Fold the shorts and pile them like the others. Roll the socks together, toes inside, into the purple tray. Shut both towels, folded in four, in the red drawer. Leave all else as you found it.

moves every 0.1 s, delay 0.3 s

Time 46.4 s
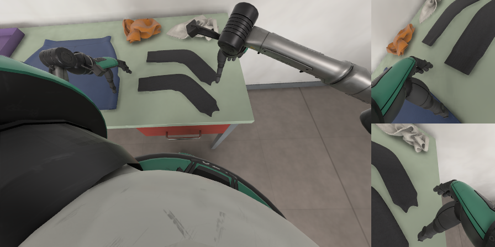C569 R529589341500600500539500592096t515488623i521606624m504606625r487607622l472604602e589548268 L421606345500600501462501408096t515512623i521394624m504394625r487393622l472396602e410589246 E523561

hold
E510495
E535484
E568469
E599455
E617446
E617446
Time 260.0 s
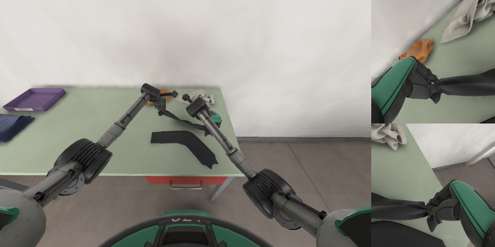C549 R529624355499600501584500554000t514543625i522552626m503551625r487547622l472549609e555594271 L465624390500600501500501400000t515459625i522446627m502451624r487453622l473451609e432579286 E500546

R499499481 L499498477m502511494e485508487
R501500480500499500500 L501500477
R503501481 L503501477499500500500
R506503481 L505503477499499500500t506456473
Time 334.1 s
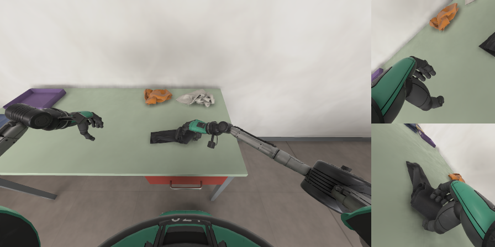C549 R505640352469594516417465545052t515513624i521580625m504581625r487581621l472583609e589582271 L403604332500600500500500400052t515487624i521420625m504419625r487419621l472417610e380569227 E500546

hold
hold
Rt500503500i500497500m500497500r500497500l500496500
R499504500501500501500t500506500i500495500m500495500r500495500l500494500
R498504500501500502500i500495500m500495500r500495500l500494500
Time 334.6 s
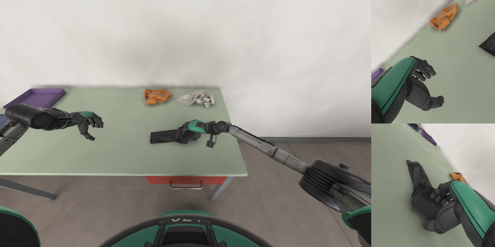C549 R505641353471595515417467545052t515513624i521580625m504581625r487581621l472583609e589582272 L403604332500600500500500400052t515487624i521420625m504419625r487419621l472417610e380569227 E500546

R498504500501500503500t499504500i500495500m500495500r500495500l500494500
R498503500501500503500t499503500i500495500m500495500r500495500l500494500
R499503500502500503500t500503500i500495500m500495500r500495500l500494500
R498503501t500503500i500495500m500495500r500495500l500494500
R498503501501500503500t500503500i500495500m500495500r500495500l500495500
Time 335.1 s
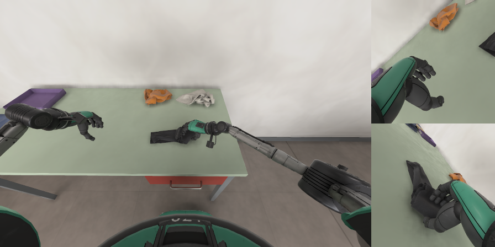C549 R504641353470594516417465545040t515520624i521575625m504575625r487575621l472576609e588583272 L403604332500600500500500400052t515487624i521420625m504419625r487419621l472417610e380569227 E500546

R498502500502500503500t500502501i500495500m500495500r500495500l500495500
R499502500502500504500t500502501i500495500m500495500r500495500l500495500
R499502500502500504500t500503501i500495500m500495500r500495500l500495500
R499503500502500504500t500504500i500495500m500495500r500495500l500495500
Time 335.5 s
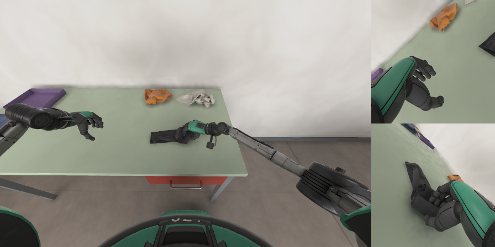C549 R503642354466592518419462544029t515524624i521568625m504568625r487568621l472568609e587584271 L403604332500600500500500400052t515487624i521420625m504419625r487419621l472417610e380569227 E500546

R499503500502500504500t500505500i500494500m500495500r500495500l500496500
R499502500503500505500t499505500i500494500m500494500r500495500l500496500
R499502500503500506500t500504500i500494500m500494500r500495500l500495500
R499502500504500507500t500505500i500493500m500494500r500495500l501495500
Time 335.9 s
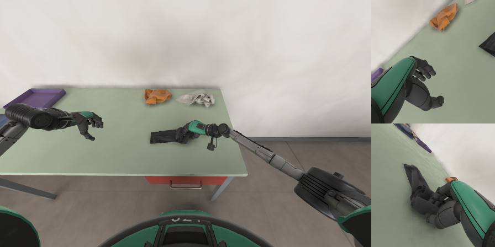C549 R503642354462590521421456543018t516529624i521562626m504562626r487562621l472562609e586587269 L403604332500600500500500400052t515487624i521420625m504419625r487419621l472417610e380569227 E500546

R499502500504500508500t500505500i500492499m500493499r500495500l501495500
R500503500505500509500t500506500i500491499m500493499r500495500l500495500
R500503501506500510500t500502500i499491498m500492499r500495500l500495500
R500504500506500511500t500504499i499495499m500494499r500494500l500496500
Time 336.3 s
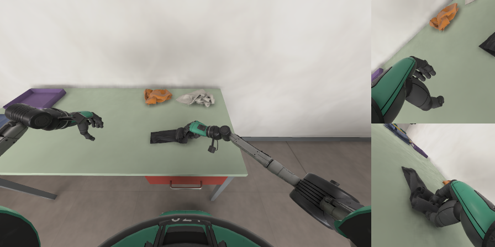C549 R502642354454586524425448540008t515533625i521557627m504556626r487556622l472556609e583591265 L403604332500600500500500400052t515487624i521420625m504419625r487419621l472417610e380569227 E500546

R500505500504500508500t502523493i498486495m501492496
Rt504538483i497478490m501488493
Rt507548472i497471485m501484490
Ri496471485
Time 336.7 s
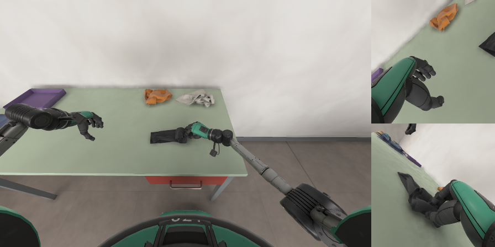C549 R502642354443576531433435536006t515533626i522554627m504553628r487549622l472550609e577596261 L403604332500600500500500400052t515487624i521420625m504419625r487419621l472417610e380569227 E500546

Rt506546473
hold
hold
R500501500499500498500
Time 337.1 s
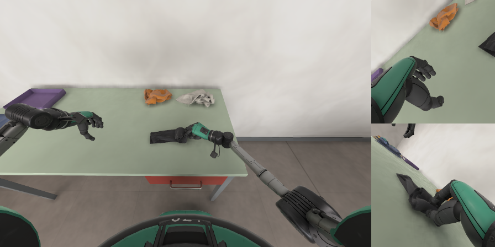C549 R501642354441574532435433535003t516536625i522554627m505554628r487548623l472549609e575597260 L403604332500600500500500400052t515487624i521420625m504419625r487419621l472417610e380569227 E500546

R499499500498500497500e509496504
R499497500497501495500e513492506
R498495501496500492500
R498492502495500491500
R498492501494500490500
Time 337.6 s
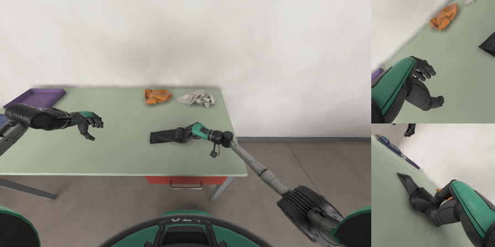C549 R501642354442575531434434535003t516536625i522554627m506554628r487549623l472549609e577596260 L403604332500600500500500400052t515487624i521420625m504419625r487419621l472417610e380569227 E500546

R497491501494500490500
R497491501495499490500
R497491500495499490500
R497491500495500490500
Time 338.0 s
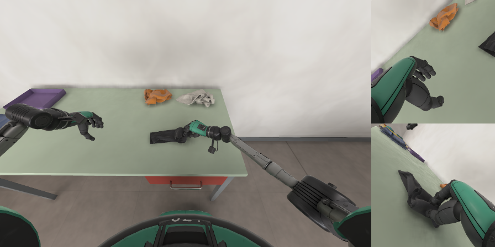C549 R501640355452584526426446540003t516536625i522554627m506554627r487548623l472549609e583590266 L403604332500600500500500400052t515487624i521420625m504419625r487419621l472417610e380569227 E500546

R496490501496499492500t506547473i496470485m499483491
R495489500496497494500
R495489500497496494500
R494488499498496494500
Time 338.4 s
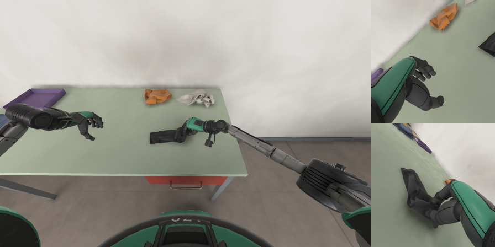C549 R500637355465592519419460543003t516536625i522554627m506553627r487548623l472549609e588582273 L403604332500600500500500400052t515487624i521420625m504419625r487419621l472417610e380569227 E500546

R492487499498496495500t506548472i496471485m500483491
R491487499497496495500
R491488499497496495500
R491489500498496495500t506549472
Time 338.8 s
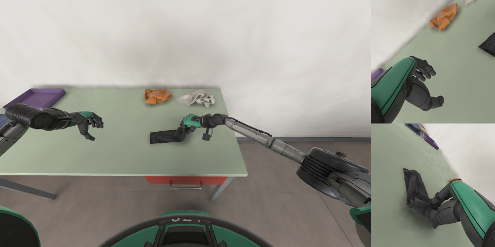C549 R498632355473595514414469541003t516535625i522553626m505553627r487548622l472549609e587577278 L403604332500600500500500400052t515487624i521420625m504419625r487419621l472417610e380569227 E500546

R490490499498495495500
R490491499498495494500
R490493499498496494500
R490495499498496495500
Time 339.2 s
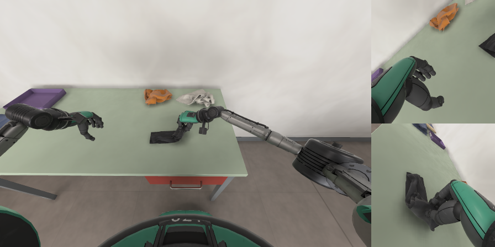C549 R495627354479597509410477537003t516535625i522553626m503552627r487548622l472549609e584574283 L403604332500600500500500400052t515487624i521420625m504419625r487419621l472417610e380569227 E500546

R490496500498496495500
R490497500499496495500
R489498499499495494500m502484491
R489499499499495494500
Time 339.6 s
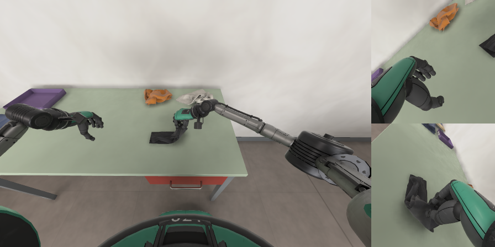C549 R491625354486599505406485531002t516535626i522553626m503552627r487548622l472549609e580571287 L403604332500600500500500400052t515487624i521420625m504419625r487419621l472417610e380569227 E500546

R488499500499495495500
R487499500499495495500
R487499500499495495500
R487499499499495495500
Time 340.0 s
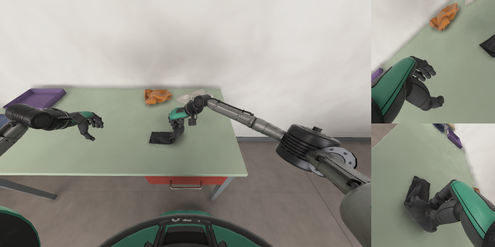C549 R487624354493600503404492526002t516535626i522553626m504552627r487548622l472549609e574569291 L403604332500600500500500400052t515487624i521420625m504419625r487419621l472417610e380569227 E500546

R487499500499496495500
R486499500499496495500i496471485
R486499500499495495500
R488499499500495495500
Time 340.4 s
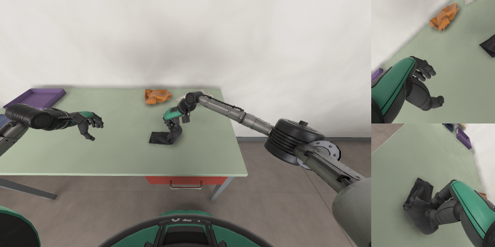C549 R481624353500600500402500518002t517535626i522553626m504551627r487547622l472549609e566567294 L403604332500600500500500400052t515487624i521420625m504419625r487419621l472417610e380569227 E500546

R490499499500497496500
R493499500500498497500
R495499500
hold
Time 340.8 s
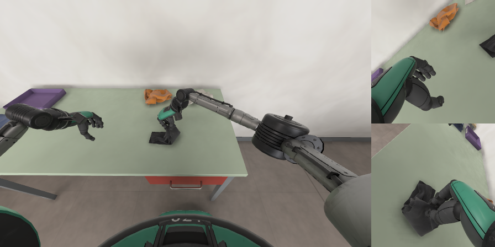C549 R476624353508600499401508511002t517535626i522552626m504551627r487547622l472549609e557564296 L403604332500600500500500400052t515487624i521420625m504419625r487419621l472417610e380569227 E500546

hold
hold
R498501498500497499500
R496502497500495498500
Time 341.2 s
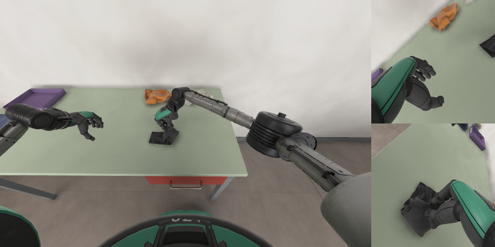C549 R474623353510599499401510509002t517534626i522552626m504551627r487547622l472549609e553563297 L403604332500600500500500400052t515487624i521420625m504419625r487419621l472417610e380569227 E500546

R493503496500492496500
R492504495500489495500e481493502
R491506494500487495500e478490502
R493506496500488495500e478490501
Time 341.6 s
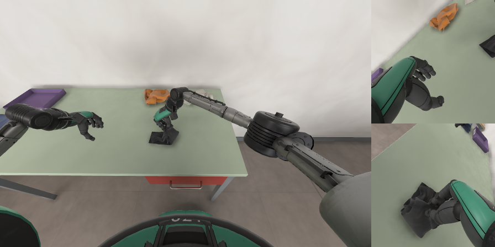C549 R473624353512599500401512505002t517534626i522552626m504551627r487547622l472549609e552563297 L403604332500600500500500400052t515487624i521420625m504419625r487419621l472417610e380569227 E500546

R494507497500491496500e478493499
R495509498500494498500
R495510499500496499500
R496511499
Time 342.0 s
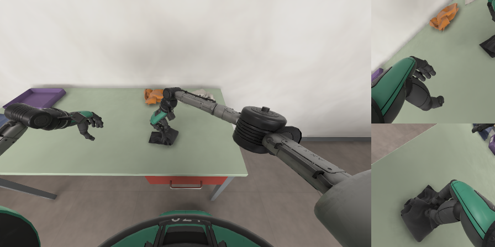C549 R470626351519598502403519488002t518535626i522552626m504551626r487547622l472549609e543559298 L403604332500600500500500400052t515487624i521420625m504419625r487419621l472417610e380569227 E500546

R497511499
R498511500
R498509500501500500500
R500507500
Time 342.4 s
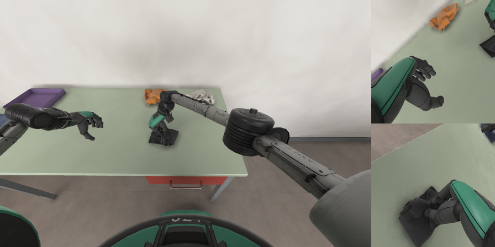C549 R468631350520598503404521483002t518535626i522552626m504551626r487547622l472549609e536559296 L403604332500600500500500400052t515487624i521420625m504419625r487419621l472417610e380569227 E500546

hold
hold
hold
R500502500500500501500
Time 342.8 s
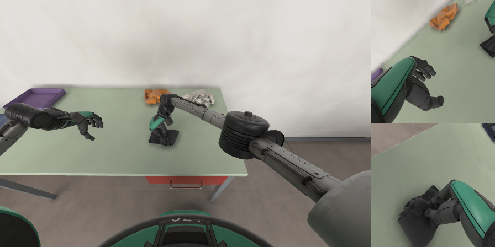C549 R468635350520598504404521483002t518535626i522552626m504551626r487547622l472549609e533560295 L403604332500600500500500400052t515487624i521420625m504419625r487419621l472417610e380569227 E500546

R500503500499500502500
R501504500499500503500
R501504500499500503500
R501504500500500503500
R500504500500500503500
